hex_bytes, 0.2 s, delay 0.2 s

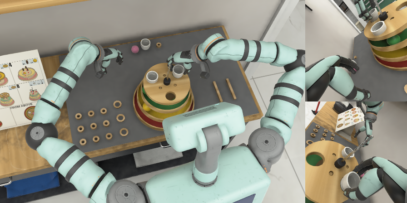R 145 1016 639, -1 100 1, -93 -1 37, 37, tips 13 14 104, 20 63 105, 5 64 105. L -98 1042 664, 0 100 0, -71 0 -70, 53, tips 13 -6 105, 20 -72 106, 5 -71 105. Base. Camera 1226, 4 89 45, 100 -5 0

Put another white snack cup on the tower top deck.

80380184A800800800B8080080080080080080080080080080080080080080080058B800800800800800800800800800800800800
